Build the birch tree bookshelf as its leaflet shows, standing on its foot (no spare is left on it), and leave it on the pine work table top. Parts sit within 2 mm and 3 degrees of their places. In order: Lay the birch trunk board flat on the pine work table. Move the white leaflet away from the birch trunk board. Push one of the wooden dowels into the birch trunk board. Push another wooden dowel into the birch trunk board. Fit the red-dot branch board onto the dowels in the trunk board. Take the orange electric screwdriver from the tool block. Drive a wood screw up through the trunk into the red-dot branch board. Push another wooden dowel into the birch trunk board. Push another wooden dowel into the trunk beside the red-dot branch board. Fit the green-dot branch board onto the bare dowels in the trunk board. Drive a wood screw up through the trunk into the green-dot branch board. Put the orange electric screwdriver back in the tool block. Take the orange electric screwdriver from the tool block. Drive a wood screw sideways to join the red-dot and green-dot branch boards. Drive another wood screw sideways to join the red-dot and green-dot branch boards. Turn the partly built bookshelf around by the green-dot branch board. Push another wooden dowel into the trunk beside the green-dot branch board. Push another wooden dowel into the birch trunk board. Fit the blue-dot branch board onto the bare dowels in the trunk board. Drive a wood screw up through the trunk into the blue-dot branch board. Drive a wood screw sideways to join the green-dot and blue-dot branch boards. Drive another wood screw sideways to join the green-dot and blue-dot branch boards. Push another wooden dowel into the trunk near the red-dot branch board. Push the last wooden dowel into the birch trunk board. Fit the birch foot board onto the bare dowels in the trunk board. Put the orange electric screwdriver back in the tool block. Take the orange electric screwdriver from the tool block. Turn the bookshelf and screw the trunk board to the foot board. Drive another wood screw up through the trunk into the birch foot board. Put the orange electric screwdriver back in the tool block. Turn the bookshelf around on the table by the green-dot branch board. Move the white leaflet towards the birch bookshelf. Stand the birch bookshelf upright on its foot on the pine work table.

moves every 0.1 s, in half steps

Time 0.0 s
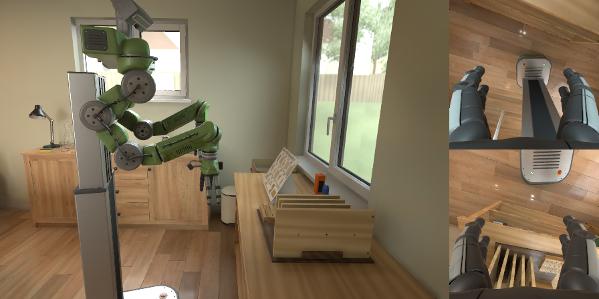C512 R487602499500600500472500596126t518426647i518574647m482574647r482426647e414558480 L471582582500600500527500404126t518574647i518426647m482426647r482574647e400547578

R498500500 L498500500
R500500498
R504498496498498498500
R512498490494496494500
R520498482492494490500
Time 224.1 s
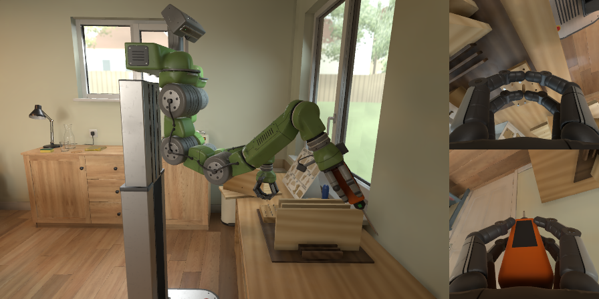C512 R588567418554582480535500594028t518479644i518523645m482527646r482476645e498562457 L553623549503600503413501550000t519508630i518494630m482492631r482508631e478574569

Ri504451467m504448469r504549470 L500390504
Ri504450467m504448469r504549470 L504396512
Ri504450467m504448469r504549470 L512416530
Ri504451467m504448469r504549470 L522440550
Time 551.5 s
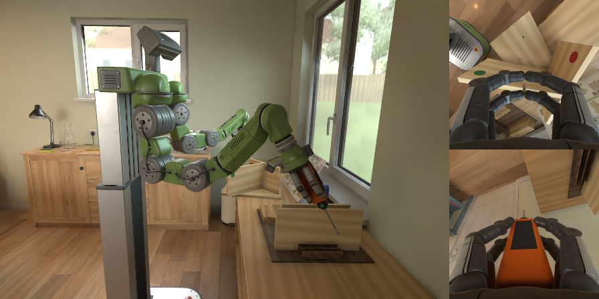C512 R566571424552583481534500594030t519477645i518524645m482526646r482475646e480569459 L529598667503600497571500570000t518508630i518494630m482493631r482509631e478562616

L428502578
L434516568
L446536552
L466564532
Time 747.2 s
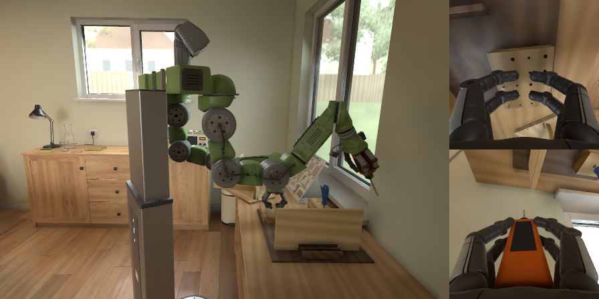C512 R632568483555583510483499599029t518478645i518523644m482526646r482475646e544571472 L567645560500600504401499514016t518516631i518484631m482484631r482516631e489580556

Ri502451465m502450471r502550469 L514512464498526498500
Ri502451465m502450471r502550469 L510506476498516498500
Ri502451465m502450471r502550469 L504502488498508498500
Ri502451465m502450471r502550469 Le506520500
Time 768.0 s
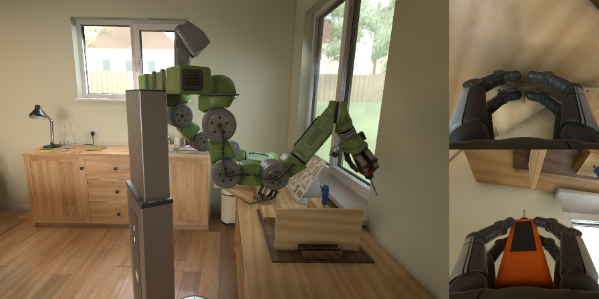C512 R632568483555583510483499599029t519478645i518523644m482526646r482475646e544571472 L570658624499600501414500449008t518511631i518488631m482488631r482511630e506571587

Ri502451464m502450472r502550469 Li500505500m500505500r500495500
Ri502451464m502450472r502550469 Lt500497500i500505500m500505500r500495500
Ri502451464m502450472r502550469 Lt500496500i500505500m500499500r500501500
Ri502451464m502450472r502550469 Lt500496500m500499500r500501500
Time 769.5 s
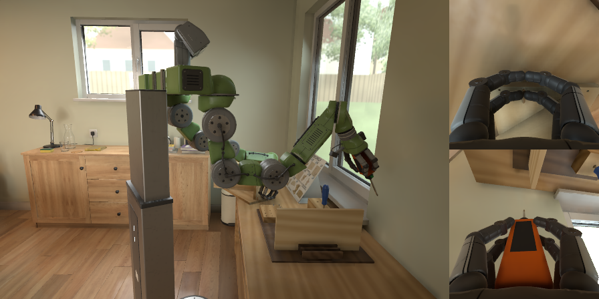C512 R632568483555583510483499599029t519478645i518523644m482526646r482475646e544571472 L570658624499600502414500449000t518507630i518494630m482492631r482508631e506571587

Ri502451464m502450472r502550469
Ri502451464m502450472r502550469 L496496500
Ri502451464m502450472r502550469 L494494500
Ri502451464m502450472r502550469 L496490498
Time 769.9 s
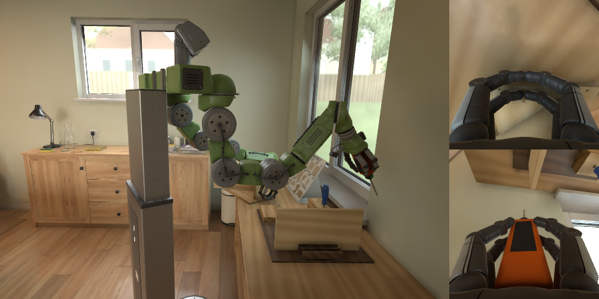C512 R632568483555583510483499599029t519478645i518523644m482526646r482475646e544571472 L570658624499600501414500449000t518507630i518494630m482492631r482508631e506570587

Ri502451464m502450472r502550469 L498486498
Ri502451464m502450472r502550469 L498482498
Ri502451464m502450472r502550469 L498480496
Ri502451464m502450472r502550469 L498480494
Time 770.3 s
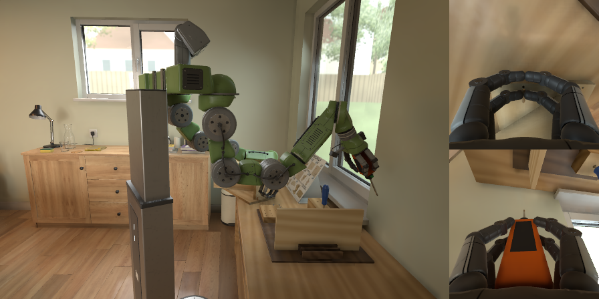C512 R632568483555583510483499599029t519478645i518523644m482526646r482475646e544571472 L570655623499600501414500449000t518507630i518494630m482492631r482508631e505570587

Ri502451464m502450472r502550469 L500476494
Ri502451464m502450472r502550469 L500474492
Ri502451464m502450472r502550469 L502474490
Ri502451464m502450472r502550469 L502476490
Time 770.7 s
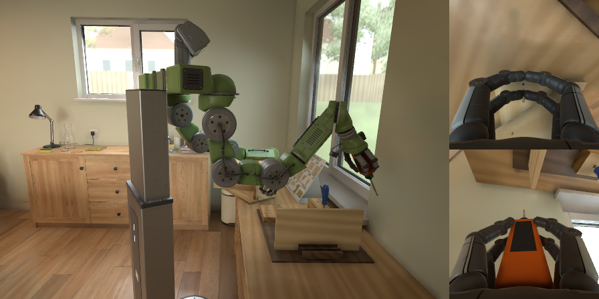C512 R632568483555583510483499599029t519478645i518523644m482526646r482475646e544571472 L571651622499600501414500449000t518507630i518494630m482492631r482508631e504570585

Ri502451464m502450472r502550469 L500480490
Ri502451464m502450472r502550469 L500486494
Ri502451464m502450472r502550469 L498490498
Ri502451464m502450472r502550469
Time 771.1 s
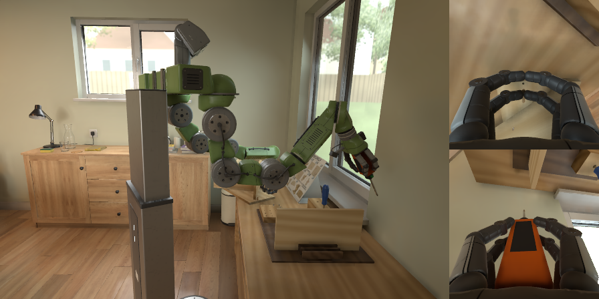C512 R632568483555583510483499599029t519478645i518523644m482526646r482475646e544571472 L572648620499600501414500449000t518507630i518494630m482492631r482508631e504569585

Ri502451464m502450472r502550469
Ri502451464m502450472r502550469
Ri502451464m502450472r502550469
Ri502451464m502450472r502550469 L498492498
Ri502451464m502450472r502550469 L496480498
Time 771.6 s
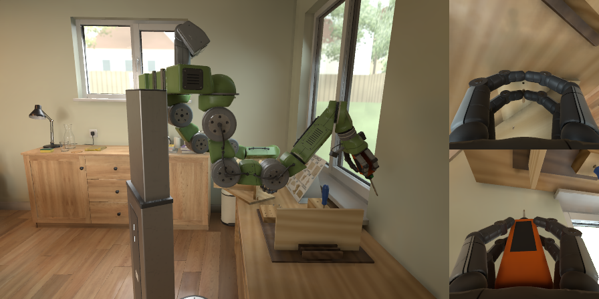C512 R632568483555583510483499599029t519478645i518523644m482526646r482475646e544571472 L572646620499600501414500449000t518507630i518494630m482492631r482508631e504569585

Ri502451464m502450472r502550469 L496468498500500498500
Ri502451464m502450472r502550469 L496460498
Ri502451464m502450472r502550469 L498464490498498494500
Ri502451464m502450472r502550469 L498474478496494488500t500499499
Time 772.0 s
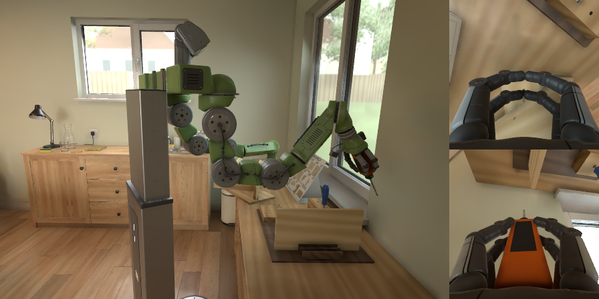C512 R632568483555583510483499599029t519478645i518523644m482526646r482475646e544571472 L572639619503600501414503448000t518507630i518494630m482492631r482508631e502568583

Ri502451464m502450472r502550469 L498486462492490482500
Ri502451464m502450472r502550469 L500494450490486474500e450542472
Ri502451464m502450472r502550469 L500502442488484470500e440550466
Ri502451464m502450472r502550469 L498502440486482468500e438548466
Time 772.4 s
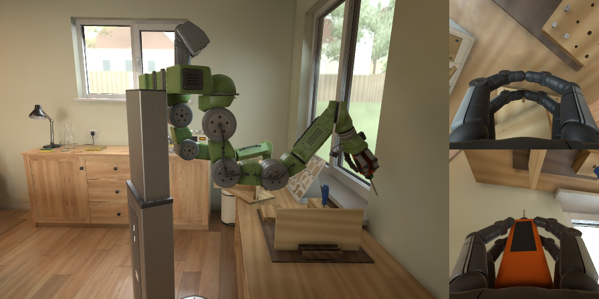C512 R632568483555583510483499599029t519478645i518523644m482526646r482475646e544571472 L573638608522597495422515439000t518507630i518494630m482492631r482508631e491576577

Ri502451464m502450472r502550469 L500498440486482468500e440540468
Ri502451464m502450472r502550469 L500498442484484468500e442538468
Ri502451464m502450472r502550469 L500498444482484470500e442534470
Ri502451464m502450472r502550469 L500496446482484470500e444532472
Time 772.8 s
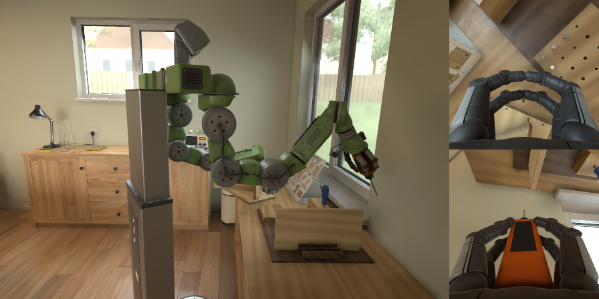C512 R632568483555583510483499599029t519478645i518523644m482526646r482475646e544571472 L574638596544589489435523428000t518507630i518494630m482492631r482508631e478584570

Ri502451464m502450472r502550469 L498494448482486468500e442530470
Ri502451464m502450472r502550469 L494494450480486468500e440528472
Ri502451464m502450472r502550469 L492492452480486470500e442526472
Ri502451464m502450472r502550469e502498502 L490492454480488470500e442528472
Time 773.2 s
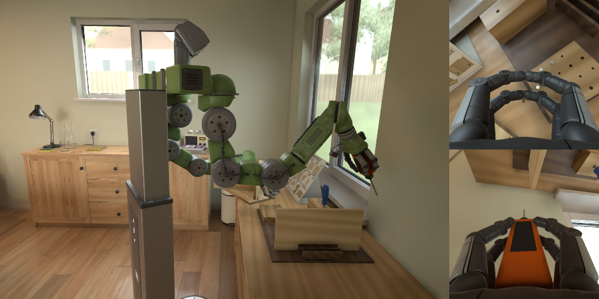C512 R632568483555583510483499599029t519478645i518523644m482526646r482475646e544571472 L574636585564576484448526418000t518507630i518494630m482492631r482508631e465590563

Ri502451464m502450472r502550469 L486490456478488470500
Ri502451464m502450472r502550469 L480490458476488470500
Ri502451464m502450472r502550469 L478490458476490470500
Ri502451464m502450472r502550469 L476490460476492470500
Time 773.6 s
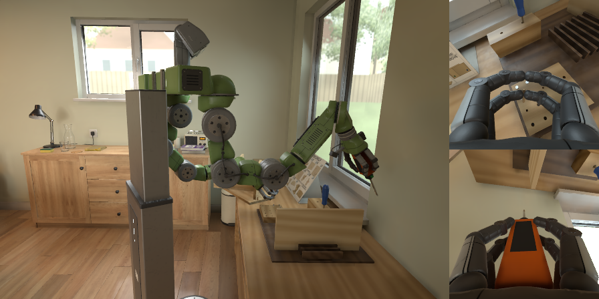C512 R632568483555583510483499599029t519478645i518523644m482526646r482475646e544571472 L571633576579557479461522411000t518507630i518494630m482492631r482508631e453594557

Ri502451464m502450472r502550469 L472490462476492470500
Ri502451464m502450472r502550469 L468490462476492470500
Ri502451464m502450472r502550469 L466490462474494470500
Ri502451464m502450472r502550469 L464490462474494470500
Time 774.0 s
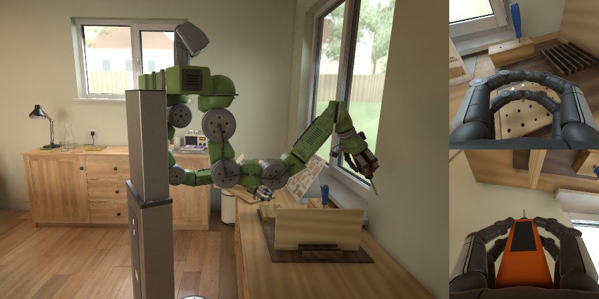C512 R632568483555583510483499599029t519478645i518523644m482526646r482475646e544571472 L565630567590535475469513406000t518507630i518494630m482492631r482508632e440597552

Ri502451464m502450472r502550469 L460494464474496470500
Ri502451464m502450472r502550469 L460496464474498472500
Ri502451464m502450472r502550469 L466500470478498476500
Ri502451464m502450472r502550469 L472506478484498482500
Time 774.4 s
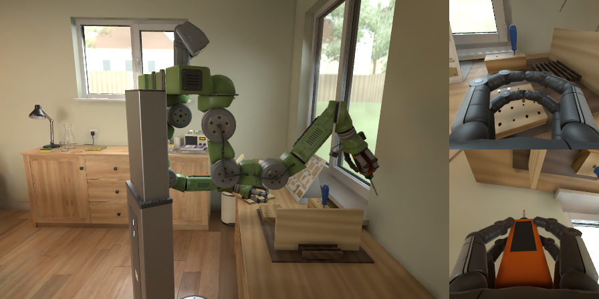C512 R632568483555583510483499599029t519478645i518523644m482526646r482475646e544571472 L558629560595515474474502404000t518507630i518494630m482492631r482508632e430600548

Ri502451464m502450472r502550469 L482516488490498488500
Ri502451464m502450472r502550469 L492522494496500492500
Ri502451464m502450472r502550469 L496526498
Ri502451464m502450472r502550469 L496528500
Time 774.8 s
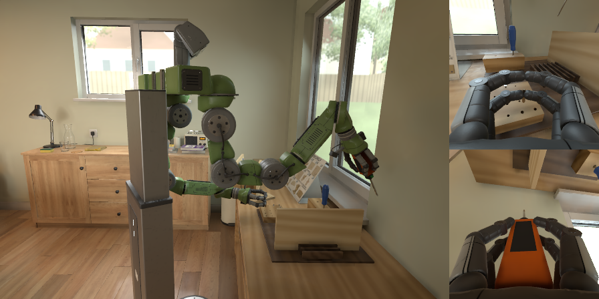C512 R632568483555583510483499599029t519478645i518523644m482526646r482475646e544571472 L557633559596510474474500403000t518507630i518494630m482492631r482508632e429602547

Ri502451464m502450472r502550469 L498526500
Ri502451464m502450472r502550469 L498522500
Ri502451464m502450472r502550469 L498520500
Ri502451464m502450472r502550469 L498514500
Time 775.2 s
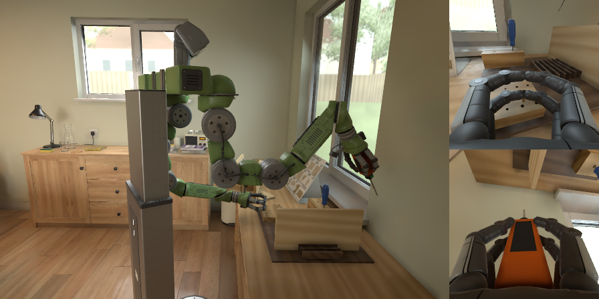C512 R632568483555583510483499599029t519478645i518523644m482526646r482475646e544571472 L557638559596510474474500403000t518507630i518494630m482492631r482508632e430603548

Ri502451464m502450472r502550469 L498506500
Ri502451464m502450472r502550469
Ri502451464m502450472r502550469
Ri502451464m502450472r502550469
Ri502451464m502450472r502550469
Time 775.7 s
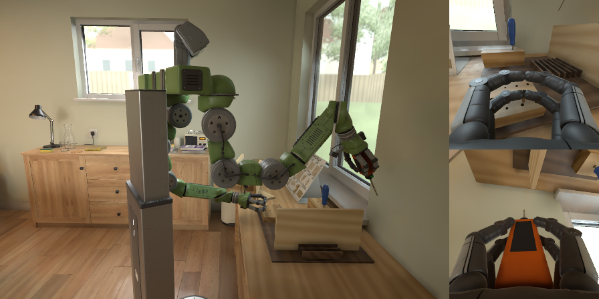C512 R632568483555583510483499599029t519478645i518523644m482526646r482475646e544571472 L557639559596510474474500403000t518507630i518494630m482492631r482508632e431604548

Ri502451464m502450472r502550469 L498500500
Ri502451464m502450472r502550469 L498502502
Ri502451464m502450472r502550469 L500504502
Ri502451464m502450472r502550469 L500506502
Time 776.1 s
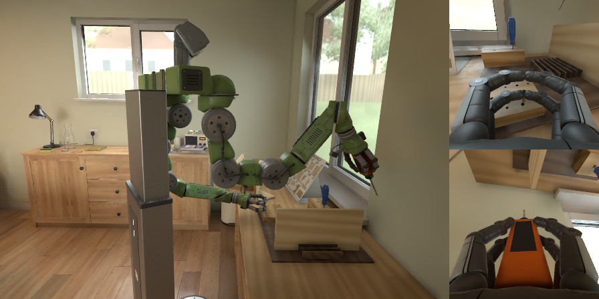C512 R632568483555583510483499599029t519478645i518523644m482526646r482475646e544571472 L557639559596510474474500403000t518507630i518494630m482492631r482508632e431604548

Ri502451464m502450472r502550469 L500506502
Ri502451464m502450472r502550469 L500504502
Ri502451464m502450472r502550469 L498504502
Ri502451464m502450472r502550469 L498504500
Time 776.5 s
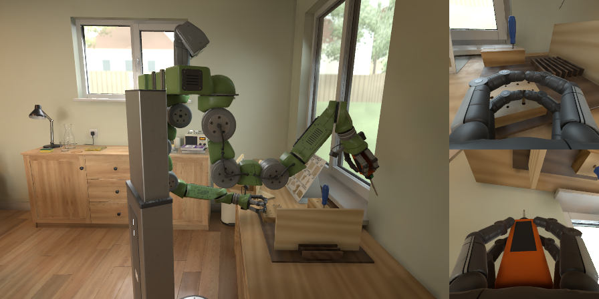C512 R632568483555583510483499599029t519478645i518523644m482526646r482475646e544571472 L558641560596510474474500404000t518507630i518494630m482492631r482508632e432604548

Ri502451464m502450472r502550469 L498504500
Ri502451464m502450472r502550469 L498502500
Ri502451464m502450472r502550469 L496502500
Ri502451464m502450472r502550469 L498502500
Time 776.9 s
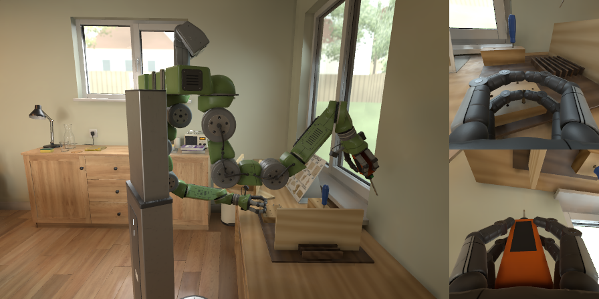C512 R632568483555583510483499599029t519478645i518523644m482526646r482475646e544571472 L557642560596510474474500403000t518507630i518494630m482492631r482508632e432605548

Ri502451464m502450472r502550469 L498504500
Ri502451464m502450472r502550469 L498504500
Ri502451464m502450472r502550469
Ri502451464m502450472r502550469 L498502502
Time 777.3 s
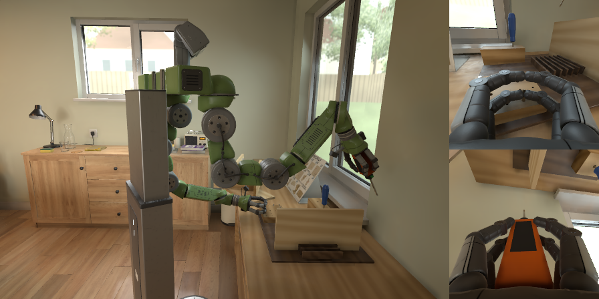C512 R632568483555583510483499599029t519478645i518523644m482526646r482475646e544571472 L557643560596510474474500403000t518507630i518494630m482492631r482508632e432605549

Ri502451464m502450472r502550469
Ri502451464m502450472r502550469 L498500500
Ri502451464m502450472r502550469
Ri502451464m502450472r502550469
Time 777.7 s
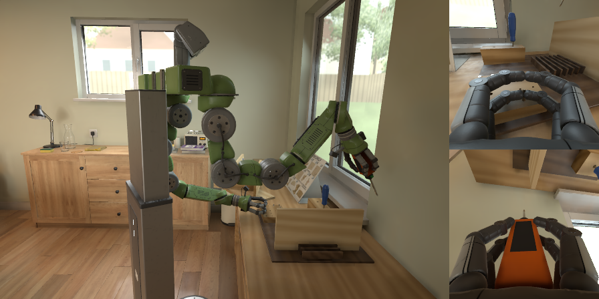C512 R632568483555583510483499599029t519478645i518523644m482526646r482475646e544571472 L557643560596510474474500403000t518507630i518494630m482492631r482508632e433605549

Ri502451464m502450472r502550469
Ri502451464m502450472r502550469
Ri502451464m502450472r502550469
Ri502451464m502450472r502550469 Lt500499500i500501499m500503498r500497497
Ri502451464m502450472r502550469 Lt500503500i500496500m500498499r500501498
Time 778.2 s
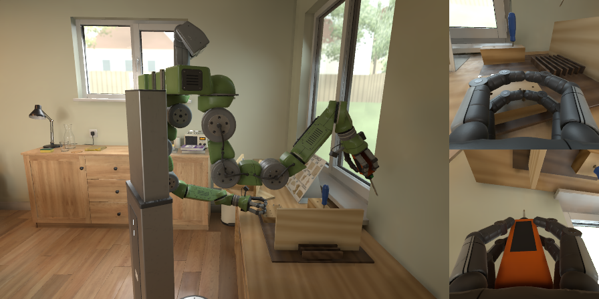C512 R632568483555583510483499599029t519478645i518523644m482526646r482475646e544571472 L557643560596510474474500403000t518508630i518494630m482492631r482508632e432605549

Ri502451464m502450472r502550469 Lt500507500i500492500m500494499r500506498
Ri502451464m502450472r502550469 Lt500508501i500491501m500492500r500507500
Ri502451464m502450472r502550469 Lr500507500
Ri502451464m502450472r502550469 Lt500502500
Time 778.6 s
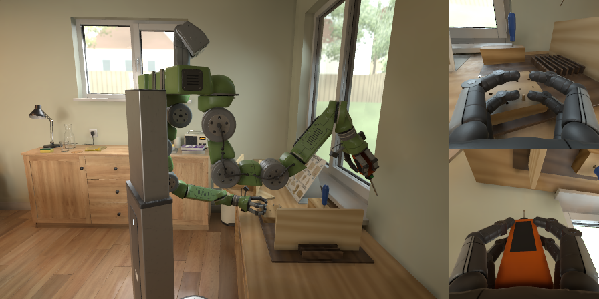C512 R632568483555583510483499599029t519478645i518523644m482526646r482475646e544571472 L558643560596510474474500403014t518515631i518486631m482485631r482515630e433605549

Ri502451464m502450472r502550469 Li500498500m500499500
Ri502451464m502450472r502550469
Ri502451464m502450472r502550469 L498496500
Ri502451464m502450472r502550469 L498490500
Ri502451464m502450472r502550469 L498484500
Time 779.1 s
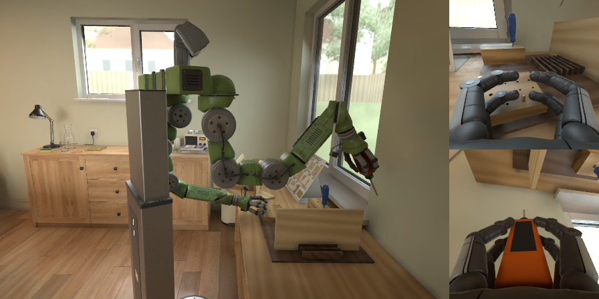C512 R632568483555583510483499599029t519478645i518523644m482526646r482475646e544571472 L558642560596510474474500403015t518515630i518484631m482484631r482516630e432605549

Ri502451464m502450472r502550469 L496478500
Ri502451464m502450472r502550469 L496474500
Ri502451464m502450472r502550469 L498472502
Ri502451464m502450472r502550469 L500468502
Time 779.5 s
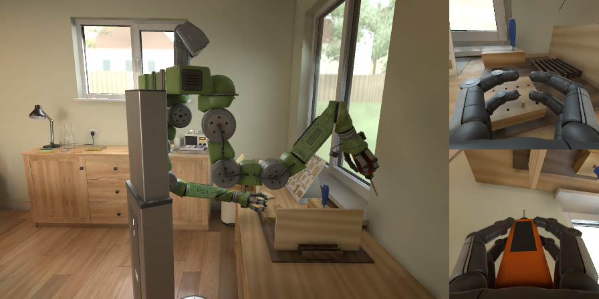C512 R632568483555583510483499599029t519478645i518523644m482526646r482475646e544571472 L557637560596510474474500403015t518515630i518484631m482484631r482516630e431604548

Ri502451464m502450472r502550469 L498460500
Ri502451464m502450472r502550469 L498450500
Ri502451464m502450472r502550469 L496446500
Ri502451464m502450472r502550469 L498444500
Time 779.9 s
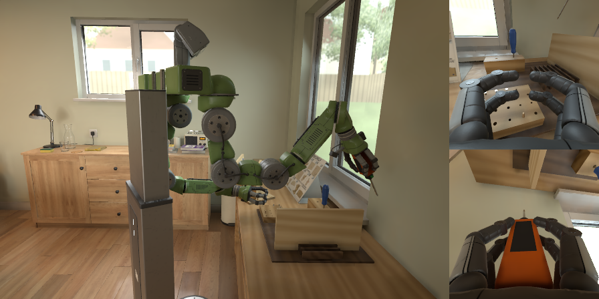C512 R632568483555583510483499599029t519478645i518523644m482526646r482475646e544571472 L557628560596510474474500403015t518515630i518484631m482484631r482516630e429601547

Ri502451464m502450472r502550469 L498446500
Ri502451464m502450472r502550469 L498456500
Ri502451464m502450472r502550469 L498470500
Ri502451464m502450472r502550469 L498482500
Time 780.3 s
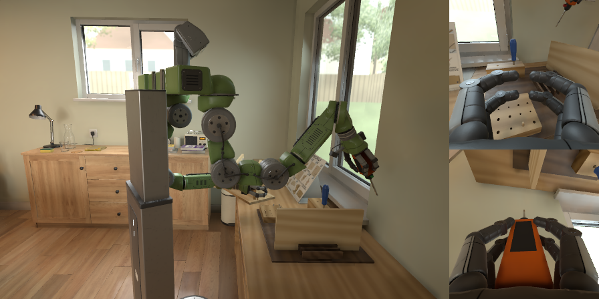C512 R632568483555583510483499599029t519478645i518523644m482526646r482475646e544571472 L558619560596510474474500403015t518515630i518484631m482484631r482516630e427599546

Ri502451464m502450472r502550469
Ri502451464m502450472r502550469
Ri502451464m502450472r502550469
Ri502451464m502450472r502550469
Ri502451464m502450472r502550469 L498498498502502500500
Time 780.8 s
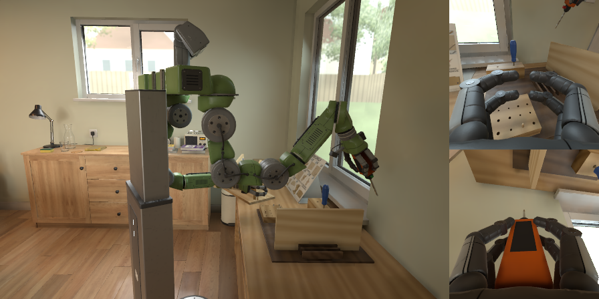C512 R632568483555583510483499599029t519478645i518523644m482526646r482475646e544571472 L558618560596510474474500403015t518515630i518484631m482484631r482516630e427599546

Ri502451464m502450472r502550469 L502496490508508500500
Ri502451464m502450472r502550469 L508496476518516498500e518494508
Ri502451464m502450472r502550469 L512494458530526496500e528496514
Ri502451464m502450472r502550469 L514496442542538494500e536498518
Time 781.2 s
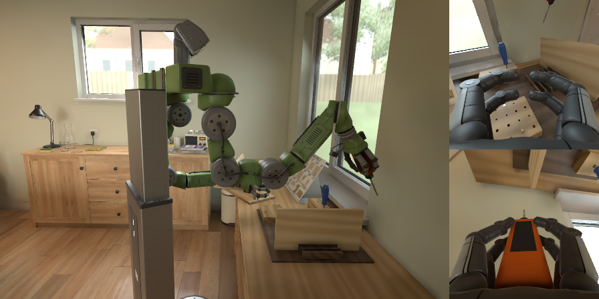C512 R632568483555583510483499599029t519478645i518523644m482526646r482475646e543570472 L560618553592514462460517410015t518515630i518484631m482484631r482516630e430598548

Ri502451464m502450472r502550469 L512500432554548492500
Ri502451464m502450472r502550469 L508504428564558490500
Ri502451464m502450472r502550469 L502508430572566488500
Ri502451464m502450472r502550469 L494514436580574486500
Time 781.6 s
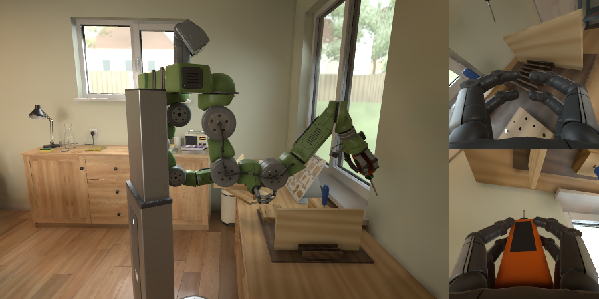C512 R632568483555583510483499599029t519478645i518523644m482526646r482475646e543571472 L561620537571532438433556451015t518515630i518484631m482484631r482516630e441599553

Ri502451464m502450472r502550469 L484518452584578486500
Ri502451464m502450472r502550469 L478520474586582486500
Ri502451464m502450472r502550469 L474516496586584488500
Ri502451464m502450472r502550469 L474508520586582490500
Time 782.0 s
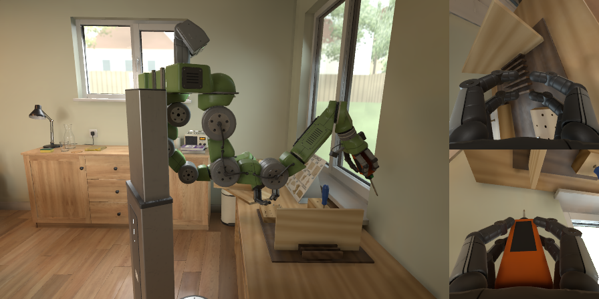C512 R632568483555583510483499599029t519478645i518523644m482526646r482475646e543571472 L557624532542563434432570523015t518515630i518484631m482484631r482516630e456596557

Ri502451464m502450472r502550469 L476496542584580492500
Ri502451464m502450472r502550469 L480484558578576498500
Ri502451464m502450472r502550469 L484470568572570500500
Ri502451464m502450472r502550469 L486460572564562502500
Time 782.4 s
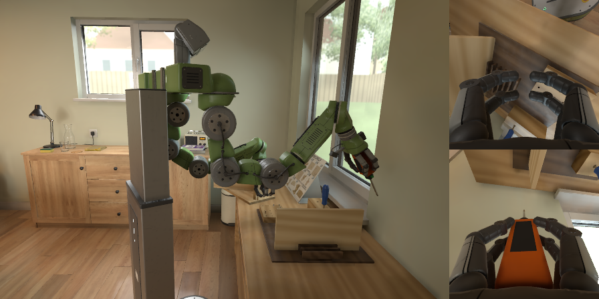C512 R633568483555583510483499599029t519478645i518523644m482526646r482475646e543571472 L552622546514594468470535589015t518515630i518484631m482484631r482516630e469590557

Ri502451464m502450472r502550469 L488454568558552506500
Ri502451464m502450472r502550469 L490454560548544506500
Ri502451464m502450472r502550469 L492458550538534506500
Ri502451464m502450472r502550469 L494468536526522504500
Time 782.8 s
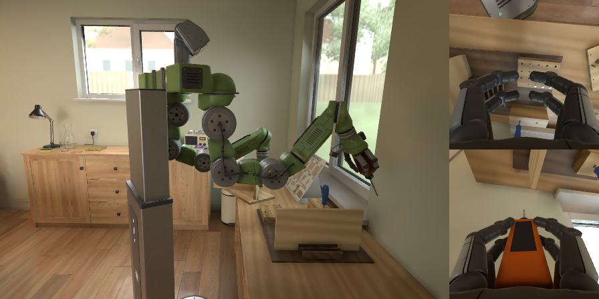C512 R632568483555583510483499599029t519478645i518523644m482526646r482475646e543571472 L550613558505600496497505600015t518515630i518484631m482484631r482516630e476581556

Ri502451464m502450472r502550469 L496480520516512504500
Ri502451464m502450472r502550469 L496492508
Ri502451464m502450472r502550469
Ri502451464m502450472r502550469
Ri502451464m502450472r502550469
Ri502451464m502450472r502550469 L502502498500498498500
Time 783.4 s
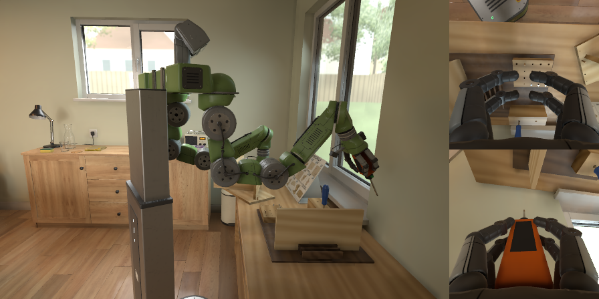C512 R632568483555583510483499599029t519478645i518523644m482526646r482475646e543571472 L550612560503600500501500600015t518515630i518484631m482484631r482516630e477579556

Ri502451464m502450472r502550469 L522512492500492498500
Ri502451464m502450472r502550469 L544524482500484500500e540498496
Ri502451464m502450472r502550469 L560534476500474500500e548486492
Ri502451464m502450472r502550469 L562538474500468498500e548488490
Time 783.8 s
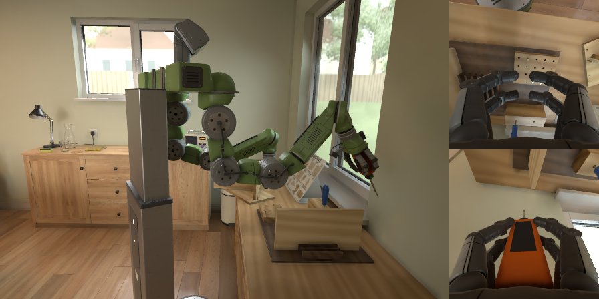C512 R632568483555583510483499599029t519478645i518523644m482526646r482475646e543570472 L557615557502600500492500600015t518515630i518484631m482484631r482516630e484578555

Ri502451464m502450472r502550469 L546534476500466498500e536498492
Ri502451464m502450472r502550469 L522524480500464496500e516502492
Ri502451464m502450472r502550469 L488514486500462496500
Ri502451464m502450472r502550469 L460508490500462498500
